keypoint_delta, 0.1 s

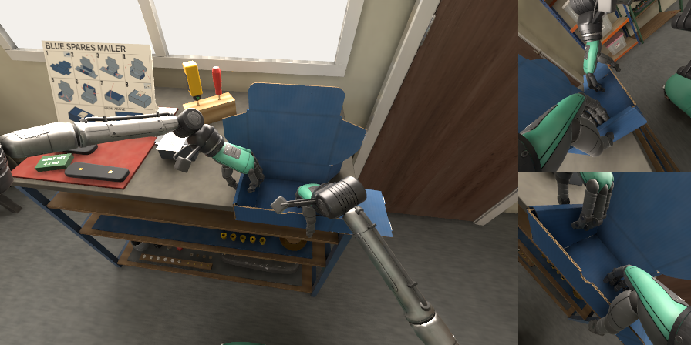R 112 523 316, 3 100 -9, -11 9 99, 79, tips 15 2 125, 21 93 125, 3 98 124, -12 89 122, -27 91 109. L -49 488 390, 7 100 -1, -99 7 14, 21, tips 15 -29 122, 21 -64 124, 4 -67 123, -12 -68 122, -28 -70 109. Base. Head 8 41. Camera 1304, -1 74 67, 100 1 0

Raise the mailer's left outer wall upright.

R501511502500496497500502487t500501500i500498500m501497501r500500500 L515520498493497500465504505t501490499i500503500m500501501r500503500l500502500 B500500500 E500499
